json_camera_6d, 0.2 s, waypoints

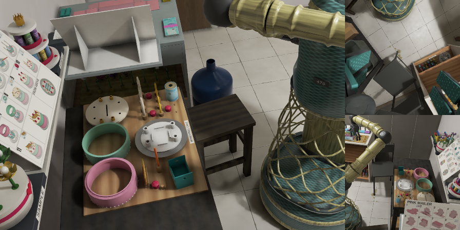R 559 8 1028, 11 71 69, 76 38 -52, 112. Camera 1104, -11 -71 -69
{"arm": {"position": [0.559, 0.008, 1.028], "rotation": [0.636, -0.585, 0.503, 0.763, 0.385, -0.519], "gripper": 0.112}}

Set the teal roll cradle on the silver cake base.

{"arm": {"position": [0.558, 0.012, 1.027], "rotation": [0.651, -0.571, 0.500, 0.751, 0.389, -0.533], "gripper": 0.112}}
